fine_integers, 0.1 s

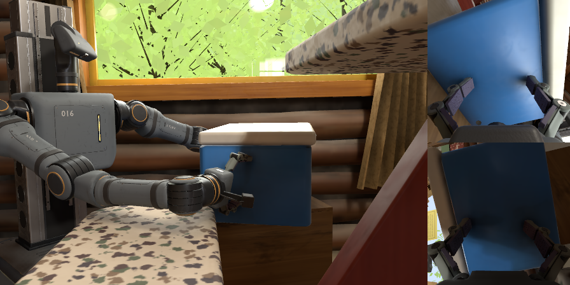R 606 179 513, -14 99 -5, -21 -8 -97, 106. L 443 546 515, 51 -86 4, -24 -11 96, 106. Camera 1153 -510 696, -68 73 -10, 73 68 -2
60606,17894,51285,-16282,675,2807,10600,44308,54567,51499,15558,2139,6402,10600

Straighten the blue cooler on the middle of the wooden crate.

60005,19488,52133,-15873,741,2845,10595,45032,53366,52312,15158,2039,6401,10600
